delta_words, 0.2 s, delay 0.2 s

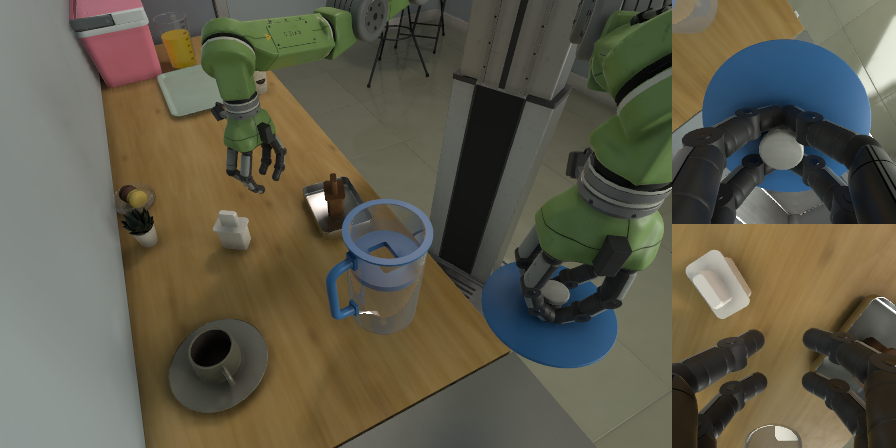R -173 494 620, 2 100 1, 59 -2 81, 27, tips 19 -21 146, 18 22 146, -18 21 146, -18 -22 146. L 217 376 244, 0 100 0, 98 0 -21, 0, tips 19 3 146, 18 -6 146, -18 -5 147, -18 5 146. Base. Camera 657, -3 71 70, 100 5 0

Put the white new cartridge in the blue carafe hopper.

R left 75 down 7 near 33 tipnear 1 ccw 23 tipleft 1 open 1t500500500i500499500m500499500r500500500 L right 0 tipaway 0t499479487i500531480m500532479r500469480 B500500500
